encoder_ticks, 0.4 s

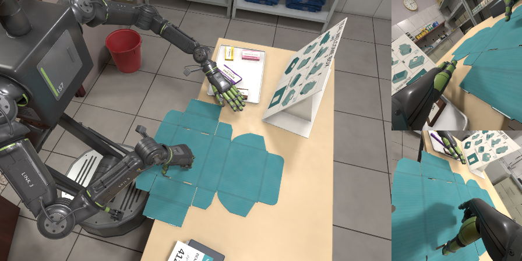R joints 42 33 -55 105 48 -68 8, 469 -70 841, -2 -4 -100, 68 73 -5, 72, tips 15 -12 123, 15 106 124, 6 44 75, -10 40 66, -21 39 60. L joints 32 52 -48 81 96 -27 -40, 555 270 794, 24 -23 -94, -77 54 -33, 29, tips 55 -104 74, 27 -143 96, 5 -153 102, -17 -145 97, -40 -121 88. Torso joints 428. Base. Camera 645 -506 1759, -14 53 -83, 97 26 0
2526,2422,1427,3240,2589,1269,2143,72,15,-12,123,15,106,124,6,44,75,-10,40,66,-21,39,60,2417,2643,1498,2968,3136,1745,1593,29,55,-104,74,27,-143,96,5,-153,102,-17,-145,97,-40,-121,88,428,0,0,2048

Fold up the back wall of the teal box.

2543,2364,1386,3193,2639,1300,2018,72,15,-12,123,16,106,124,6,44,75,-10,40,66,-21,39,60,2448,2505,1630,2691,3364,1508,1145,29,55,-104,74,27,-144,96,4,-153,102,-18,-145,97,-40,-122,86,428,0,0,2048
